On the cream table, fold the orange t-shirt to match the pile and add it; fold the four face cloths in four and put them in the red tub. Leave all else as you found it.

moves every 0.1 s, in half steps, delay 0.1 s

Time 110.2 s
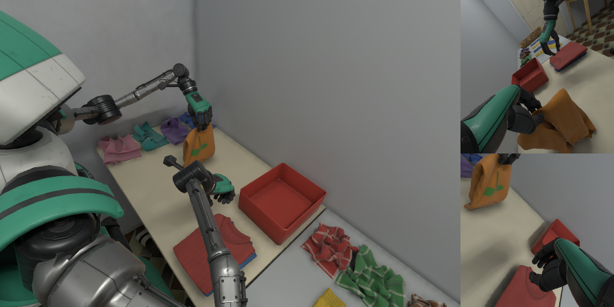C539 R498637362499600500563501578015t515532624i521562625m504562625r488563622l472564609e509589261 L478618439507600494428509569000t517458622i522442626m504443625r488448621l472446609e387608441

L500446491488492490500
L500450491490492489500
L500456491493492490500
L500462491494494492500
L502474495495496494500
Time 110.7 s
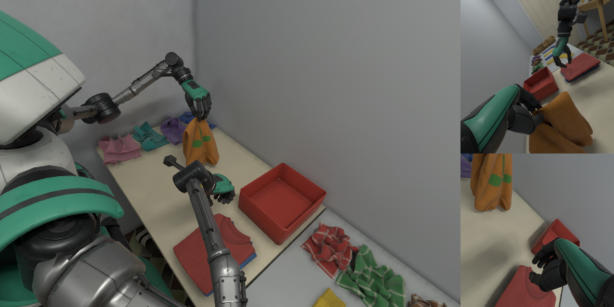C539 R498637362499600500563500578015t515532624i521562625m504562625r488563622l472564609e509589261 L478606437516598487425521563000t517457622i522442626m504443625r488448621l472446609e386607441

L500482496496496496500
hold
Lm501505498
hold
hold
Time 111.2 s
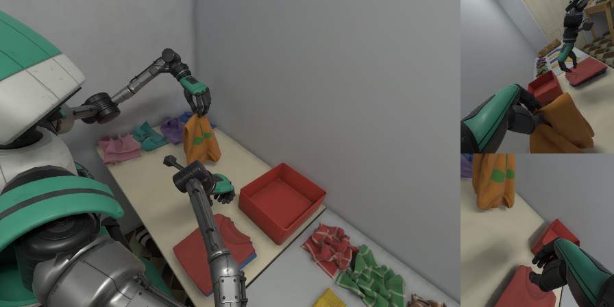C539 R498637362499600500563500578015t515532624i521562625m504562625r488563622l472564609e509589261 L478603436519597485424524561000t517457622i522442626m504443625r488448621l472446609e386607441

Lm500505498
L500498500
hold
Lt500486495
hold
